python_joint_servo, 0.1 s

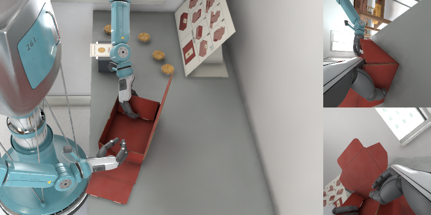R joints 5 27 -42 71 7 35 98, 407 -98 860, 22 97 -10, 97 -21 10, 5, tips 16 34 124, 21 57 124, 5 51 122. L joints 58 39 -111 94 -22 -16 34, 422 99 808, 61 -3 -79, 5 100 0, 44, tips 15 -21 124, 21 -82 126, 4 -78 125. Torso joints 407. Base. Camera 568 -755 1956, -4 61 -79, 97 20 11
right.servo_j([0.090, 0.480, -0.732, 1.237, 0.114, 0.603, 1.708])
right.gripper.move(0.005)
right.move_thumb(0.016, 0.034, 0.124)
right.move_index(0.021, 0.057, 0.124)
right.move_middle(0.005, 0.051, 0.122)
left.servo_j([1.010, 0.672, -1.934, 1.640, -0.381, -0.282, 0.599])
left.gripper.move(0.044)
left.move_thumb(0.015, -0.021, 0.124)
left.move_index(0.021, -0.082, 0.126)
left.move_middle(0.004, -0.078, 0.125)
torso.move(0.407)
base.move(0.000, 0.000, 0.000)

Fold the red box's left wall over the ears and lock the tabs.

right.servo_j([0.111, 0.474, -0.747, 1.199, 0.114, 0.614, 1.729])
right.gripper.move(0.010)
right.move_thumb(0.015, 0.033, 0.124)
right.move_middle(0.004, 0.058, 0.125)
left.servo_j([1.008, 0.678, -1.925, 1.636, -0.386, -0.279, 0.601])
left.gripper.move(0.025)
left.move_thumb(0.017, -0.032, 0.122)
left.move_index(0.021, -0.069, 0.124)
left.move_middle(0.004, -0.071, 0.124)
